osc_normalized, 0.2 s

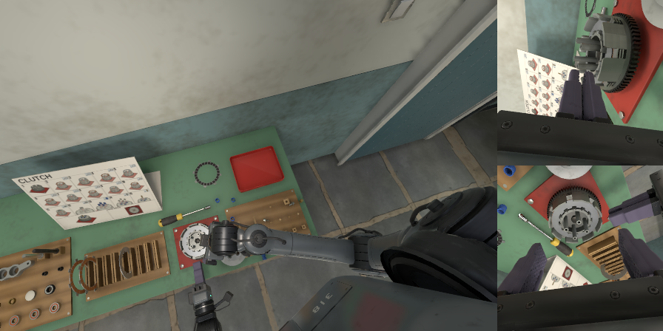R 306 45 981, 21 26 -94, -70 71 5, 94. L 287 137 870, 91 -36 -22, -20 11 -97, 6. Base. Head -39 69. Camera 203 -36 1774, 28 -23 -93, -64 -77 0

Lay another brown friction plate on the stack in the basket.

[0.000, 0.000, 0.000, 0.000, 0.000, 0.000, -1.00, 0.046, 0.223, 0.083, 0.300, 0.065, 0.031, 0.53, 0.000, 0.000, 0.000, 0.000, 0.000]
